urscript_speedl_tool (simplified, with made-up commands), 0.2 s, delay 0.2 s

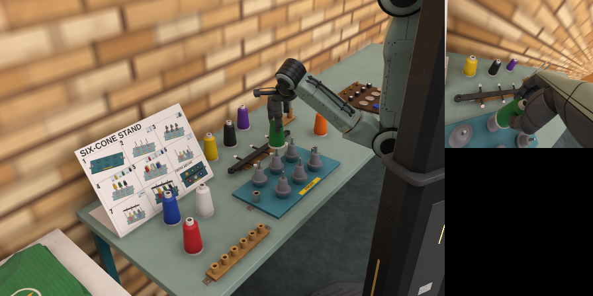R 144 633 1187, 0 100 2, -4 -2 100, 38, tips 20 27 148, 30 84 150, 8 84 150, -13 51 67. Base. Camera 1667, -3 52 86, 100 7 0

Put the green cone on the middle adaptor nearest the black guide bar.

speedl(in_tool([0.000, 0.000, 0.005, 0.00, 0.00, 0.00]), a=5)
rq_move(203)
set_thumb([0.000, 0.000, 0.000])
set_index([0.000, 0.000, 0.000])
set_middle([0.000, 0.000, 0.000])
set_ring([0.000, 0.000, 0.000])
set_base([0.000, 0.000, 0.00])
